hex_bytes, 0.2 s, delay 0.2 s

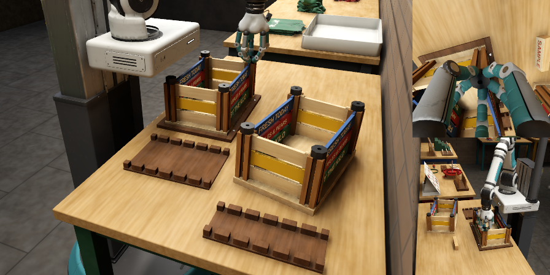R 157 395 1209, 0 100 -1, -2 -1 -100, 25, tips 0 -21 146, 17 -6 145, 8 17 145, -11 19 146, -21 -8 147. Base. Camera 558, 0 51 86, 100 0 0

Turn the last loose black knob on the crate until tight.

7FC7FF7FE800800800D2D8007F17FB80F7F97FB80780D7FE8008008007E87F47FB800800800
